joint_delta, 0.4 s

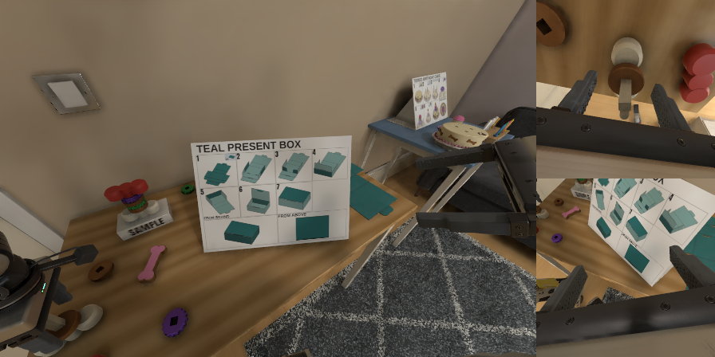R joints -20 48 71 144 -66 92 -21, 267 -290 302, 59 58 -56, 75 -64 13, 110. L joints 36 83 -53 130 -109 90 -24, 291 353 62, -5 15 -99, -94 -33 0, 72. Torso joints 380. Base. Camera 124 -17 483, 75 -16 -64, -20 -98 0

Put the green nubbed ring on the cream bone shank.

L571362550491559576679500 B500500500
